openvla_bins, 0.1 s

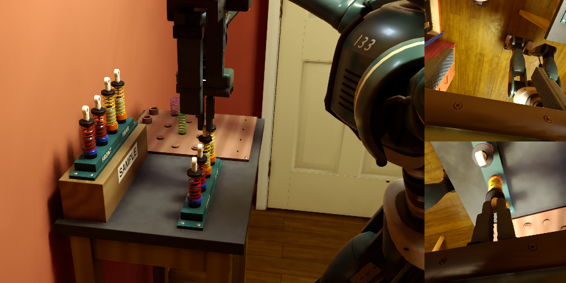R -15 -37 1011, -1 90 44, -97 -11 20, 7. L -8 -63 501, -1 90 43, 19 -42 89, 110. Base. Camera 547, 1 -90 -43

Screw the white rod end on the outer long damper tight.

128 128 128 128 128 128 0 128 128 128 128 128 128 255 128 128 128
